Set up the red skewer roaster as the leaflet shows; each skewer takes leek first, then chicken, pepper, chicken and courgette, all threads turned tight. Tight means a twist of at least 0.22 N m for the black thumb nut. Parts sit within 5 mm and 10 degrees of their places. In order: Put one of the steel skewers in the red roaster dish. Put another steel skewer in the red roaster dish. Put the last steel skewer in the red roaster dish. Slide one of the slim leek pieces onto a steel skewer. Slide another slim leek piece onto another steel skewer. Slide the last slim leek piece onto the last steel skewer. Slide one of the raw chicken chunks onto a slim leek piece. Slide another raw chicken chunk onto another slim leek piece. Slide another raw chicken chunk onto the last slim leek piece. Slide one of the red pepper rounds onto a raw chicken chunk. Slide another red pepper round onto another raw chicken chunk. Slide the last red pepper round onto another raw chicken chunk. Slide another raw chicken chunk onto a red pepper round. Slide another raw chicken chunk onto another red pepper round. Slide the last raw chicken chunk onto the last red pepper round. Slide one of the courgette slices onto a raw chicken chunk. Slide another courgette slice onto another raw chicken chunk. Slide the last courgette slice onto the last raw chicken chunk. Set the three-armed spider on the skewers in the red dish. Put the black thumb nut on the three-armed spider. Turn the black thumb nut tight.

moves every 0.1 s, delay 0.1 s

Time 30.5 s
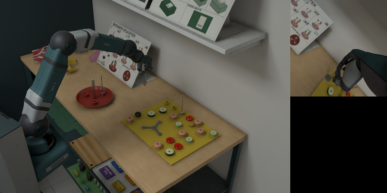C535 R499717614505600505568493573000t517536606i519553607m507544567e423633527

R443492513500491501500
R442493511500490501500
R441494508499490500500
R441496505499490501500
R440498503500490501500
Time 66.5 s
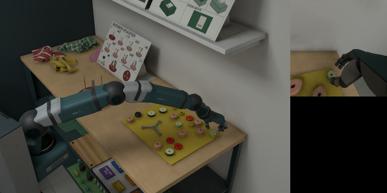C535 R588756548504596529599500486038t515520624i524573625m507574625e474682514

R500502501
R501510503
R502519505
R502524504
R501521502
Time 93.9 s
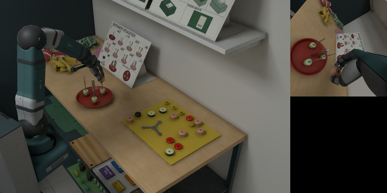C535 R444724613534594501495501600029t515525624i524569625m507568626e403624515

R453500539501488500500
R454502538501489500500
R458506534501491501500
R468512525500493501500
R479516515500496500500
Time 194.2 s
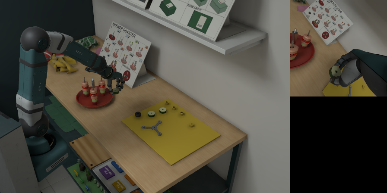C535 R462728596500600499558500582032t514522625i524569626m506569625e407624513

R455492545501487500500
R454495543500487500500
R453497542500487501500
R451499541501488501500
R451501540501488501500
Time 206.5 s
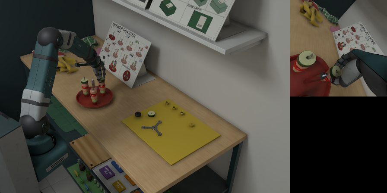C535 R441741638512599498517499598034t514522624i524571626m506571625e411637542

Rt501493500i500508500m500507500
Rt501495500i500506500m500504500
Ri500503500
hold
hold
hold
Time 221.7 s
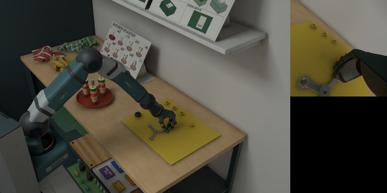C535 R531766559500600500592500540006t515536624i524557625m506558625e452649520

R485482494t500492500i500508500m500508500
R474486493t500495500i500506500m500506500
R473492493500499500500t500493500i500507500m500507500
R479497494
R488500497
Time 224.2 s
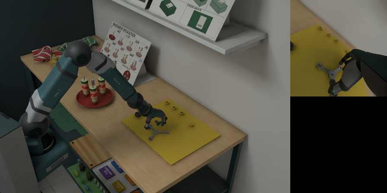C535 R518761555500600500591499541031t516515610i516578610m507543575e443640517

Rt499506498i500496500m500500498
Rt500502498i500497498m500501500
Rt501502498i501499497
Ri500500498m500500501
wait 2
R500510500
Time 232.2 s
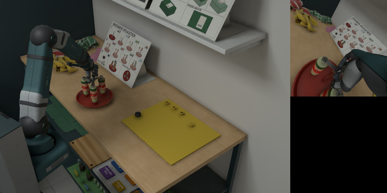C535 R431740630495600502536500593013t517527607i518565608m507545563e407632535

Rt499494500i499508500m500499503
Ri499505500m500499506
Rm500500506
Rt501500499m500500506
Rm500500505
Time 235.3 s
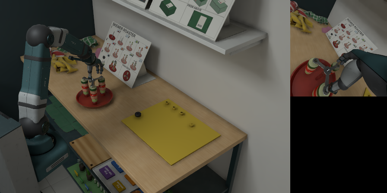C535 R439731624496600502542500591073t515504624i524592626m506591625e407629527

R546510469499510499500t500512500i500489500m500488500
R548511468499510499500t500510500i500488500m500489500
R549511468499510499500t500503500i500494500m500495500
R550511468499511499500t500502500i500495500m500496500
R550511467499511499500t500499500i500499500m500499500
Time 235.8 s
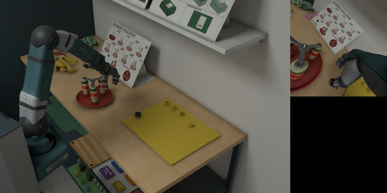C535 R463736608497600502558500581047t515516624i524578625m506577625e413629524

R550511467499510498500t501510499i499495500m500494499
R549510466499510498500t500501500i500499500m500499500
R549512467499510499500t501512498i500493499m500494499
R546517469499510499500t500497500i501500500m500502500
R539522473499508499500i500501500
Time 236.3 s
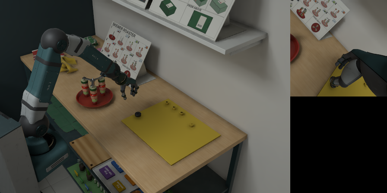C535 R485742594499600501571500570034t516524624i524573625m506572625e421630523

R526525482499505499500t499494501
R514524490
R506515496500501499500
hold
hold
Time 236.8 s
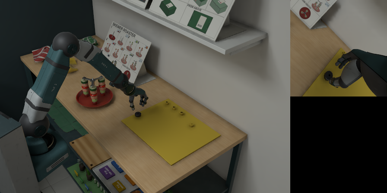C535 R494752588500600500576500566042t515518624i524575625m506575625e430635526

R500500499
R500503500
R501515499
R501526499
R501530500
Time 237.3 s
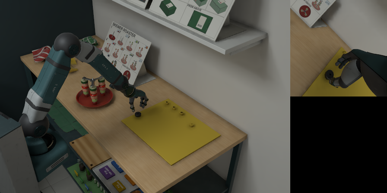C535 R495758587500600500576500565042t515518624i524575625m506575625e433638528

R500526500
R500515500
hold
R500500500
Rt500506500i500495500m500496500
hold
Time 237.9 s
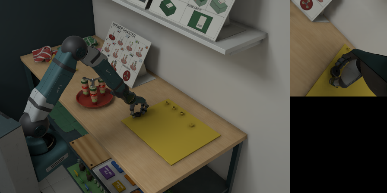C535 R495765587500600500576500565042t515518624i524575625m506575625e436641531

Rt500506500i500495500m500496500
Rt500505500i500495500m500496500
Rt500504500i500495500m500496500
Rt500499500i500501500m500496500
Ri500501500m500496501
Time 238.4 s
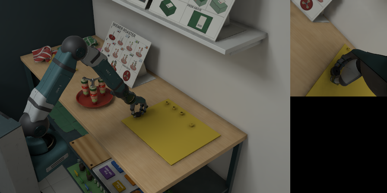C535 R495765587500600500576500565029t515525625i524569626m506569625e436641531

Rt500502499i500498499m500501500
Rt501508498i500496499m500500499
Rt500507499
hold
Rt500504500m500498500
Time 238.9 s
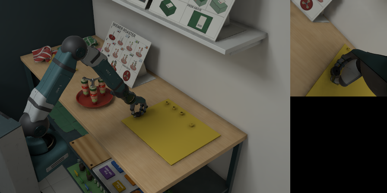C535 R495765587500600500576500565028t515526624i524569625m506568625e436641531

Ri499497500
Rt501504499
hold
R500498500
R500491500
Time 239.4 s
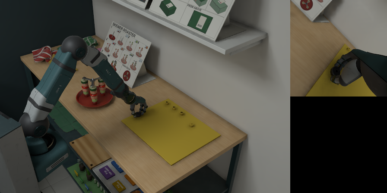C535 R495765587500600500576500565028t515525624i524569626m506568625e436641531

R499482500
R497470501500499500500
R492461505500498500500
R482459512500496500500t501505499
R472462519500493500500
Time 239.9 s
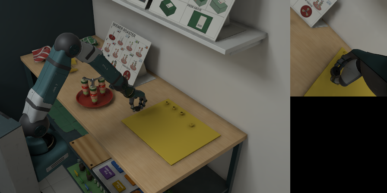C535 R492751589500600501574499567028t515525624i524569626m506568625e427634525

R464467524499491500500i500496499m500498499
R460472527500490501500t501506499
R459474528500490501500
R458475529500489500500
R457475529500489500500
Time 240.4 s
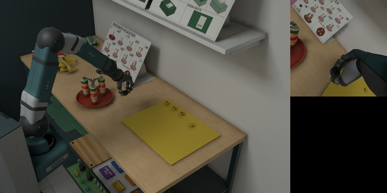C535 R476736600500600500563500577028t515525624i524568626m506568625e416629522

R456476529500489501500
R455480530500489501500
R454484531500489501500
R453491532500489501500
R453496532501489500500
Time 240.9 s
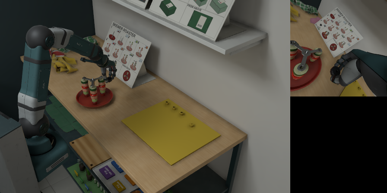C535 R454725614500600500547500588028t515526624i524568625m506568625e408626521

R454502531500489500500
R459505527500490500500
R470512519500494501500
R481514512501497501500
R491510505
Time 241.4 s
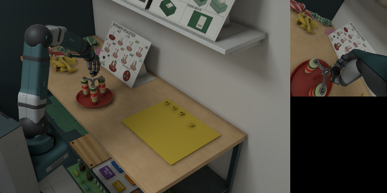C535 R434726628500600500530500595028t515526624i524568625m506568625e405628527

hold
hold
R499500500500499500500
hold
hold
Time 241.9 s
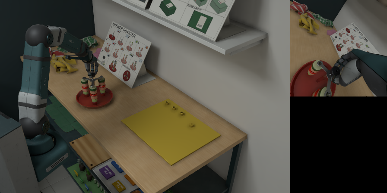C535 R431729629500600500529500596028t515526624i524568625m506568625e405629529

R501501500
R501503499
R501504499
R500505500
R500505500
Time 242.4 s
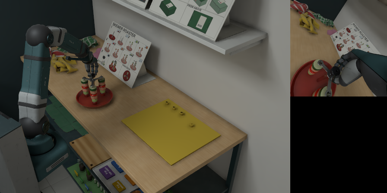C535 R431730629500600500529500596028t515526624i524568625m506568625e405630530

R500505500
R500505500
R500504500
R500502500500500500500
hold
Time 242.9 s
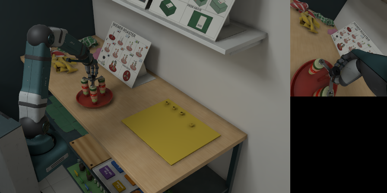C535 R431733629500600500529500596028t515526624i524568625m506568625e405630531

hold
Rt500502500i499498500m500499500
Rt500499500i500499500m500499500
Rt500498500i500502500m500502500
Rt500496500i500504500m500504500
Rt500494500i500507500m500507500
hold
Ri500503500
hold
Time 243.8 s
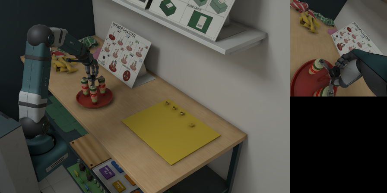C535 R431733629500600500529500596042t515519624i524576626m506575625e405630531

hold
hold
R500489500
R500479499
R500483499
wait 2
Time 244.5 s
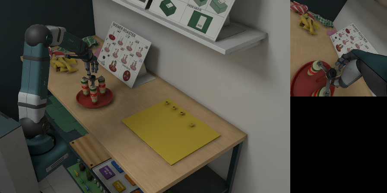C535 R431727629500600500529500596042t515518624i524576626m506575625e405629528

hold
Rt501500500
R500499500t516506500i500510500m501505501
Rt541527493i501535495m500521503
Rt551548477i502553483m500547498
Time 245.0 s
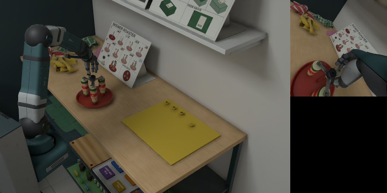C535 R431727629500600500529500596044t525522625i525583626m506579626e405629528

Rt534562461i502549476m498559485
Rt503560456i501528481m498546480
Rt487539471i500512489m498524485
Rt490516488i500506493m499511491
Rt494503500i501500500m500498502
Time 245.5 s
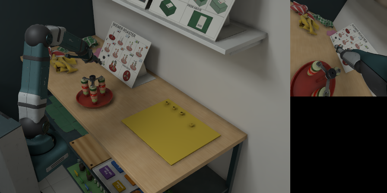C535 R431727629500600500529500596028t562600576i527639601m504646609e405629528

Rt495493510i502491509m500451519
Rt487486516i502476519m501403498
Rt479481515i501473518m501407455
Rt480484511i500482511m500448442
Rt486493502i500491504
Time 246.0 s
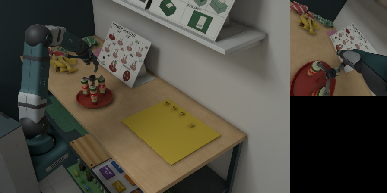C535 R431727629500600500529500596000t542585593i529615619m505543590e405629528

Rt494497500
Rt498498501m500500493
R501500498t500497500m500501495
R502500492498501501500
R504499484497502501500
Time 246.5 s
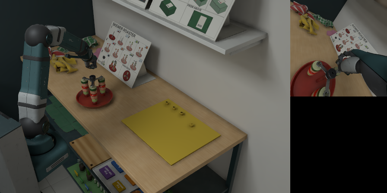C535 R432727629500600500529500596000t533578595i529610621m505540564e405628528

R507498474495503502500
R509497468493504502500
R509503467492504503500
R507509472493504502500
R503515484496502501500
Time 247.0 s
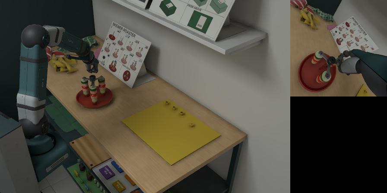C535 R435727614496599490535511593000t533578594i529610621m505540564e404626521

R500516495
R499511500499499500500
hold
R500500500500500500500
hold
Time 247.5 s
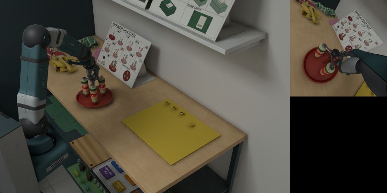C535 R435732612495599487535514593000t533578594i529610621m505540564e405626522

R499500500
R494500497500499500500
R489500494500498500500
R487500494500498500500
R487500496500498500500
R486500500500497500500
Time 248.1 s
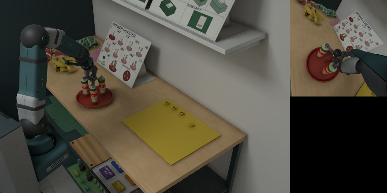C535 R431732609495599487534514593000t533578594i525611621m505540564e403625520

R486500504500496500500i503499500
R487500508500496500500i504502500
R490500511500497500500i505503499
R494500513500498500500i505505498
R498500515i505505498
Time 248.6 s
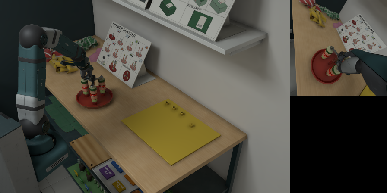C535 R426732611496599487529514595000t533578594i528602624m505540564e402626521

R502500514i503507498
R507499512i502508497
R510499509500501500500i499510497
R513499506500503500500i497510496
R514500502i495509497
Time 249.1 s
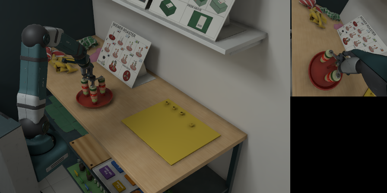C535 R428732617496599486529514595000t533578594i535610621m505540564e404628526

R514500497501503500500
R512499492501503500500i497502499
R510499490500503500500i496501500
R506500488500503500500i495500500
R503500487i496496502
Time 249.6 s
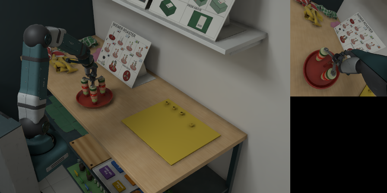C535 R432732616496599487532514594000t533578594i532621616m505540564e405627525

R499500487i498495503
R494500489i500493503
R491500492499499500500i500491504
R489500495499497500500i500489504
R487501499i502490504
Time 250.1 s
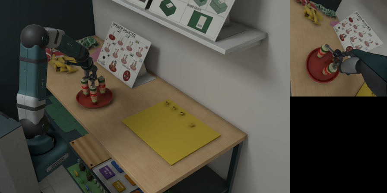C535 R431732610495599488534513593000t533578594i523616619m505540564e403625520

R486501503500496500500i504492503
R487500507i505493503
R489500511500497500500i505497501
R493500513499497500500i505501500
R498500513i505502500
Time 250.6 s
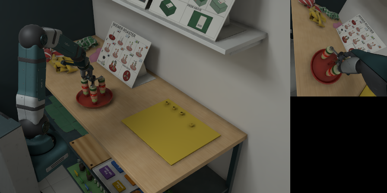C535 R426732612496599487529514595000t533578594i527600624m505540564e403626522

R503500513500500500500
R506500512i502506499
R509500509501502500500i501508498
R513500506i500510497
R515499502500503500500i497509497
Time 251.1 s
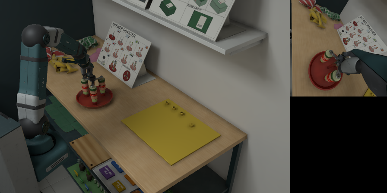C535 R427732617496599487529514595000t533578594i534600625m505540564e403627525

R516499497500504500500i494508497
R515499492i493506498
R512499488501504500500i493501500
R507500486i492498502
R503500487500502500500i493495503
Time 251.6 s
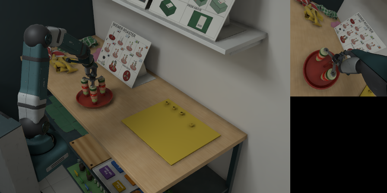C535 R432732616496599487532514594000t533578594i532619617m505540564e405627525

R501500491i496493503
R500500495
Ri499494502
Ri500494502
Ri502494502
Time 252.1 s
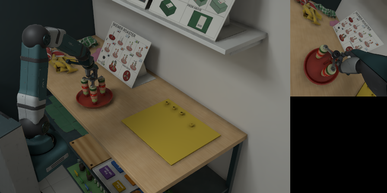C535 R433732612495599487534513593000t533578594i524614619m505540564e404626522

R497500496i504495502
R494500493500499500500i504495502
R490500493500498500500i502495502
R488500495i503496502
R487500499500497500500
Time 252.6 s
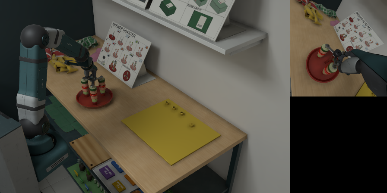C535 R432732610495599487534513593000t533578594i525607622m505540564e403626520

R488500503500497500500i503502500
R491500506500497500500i501504499
R493500509500498500500i501503499
R496499512500498500500
R499500514i501506498
